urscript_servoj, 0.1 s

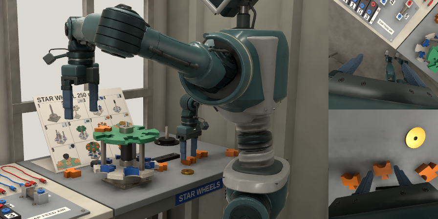R joints 65 79 -103 125 -118 63 -111, 290 -326 35, 0 0 -100, 27 96 0, 59. L joints 133 66 -122 118 -72 90 -133, 378 300 311, 0 0 -100, 1 -100 0, 110. Torso joints 491. Base. Camera -240 1282 527, 36 -91 -18, -93 -37 1
servoj([1.1265, 1.3708, -1.7949, 2.1813, -2.0588, 1.0984, -1.9287]) # right
rq_move(119) # right
servoj([2.3267, 1.1525, -2.1371, 2.0568, -1.2541, 1.5688, -2.3142]) # left
rq_move(0) # left
set_torso([0.491])
set_base([0.000, 0.000, 0.0000])

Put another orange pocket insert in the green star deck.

servoj([1.1078, 1.3553, -1.8028, 2.1624, -2.0792, 1.0774, -1.9190]) # right
set_base([0.000, 0.000, -0.0004])
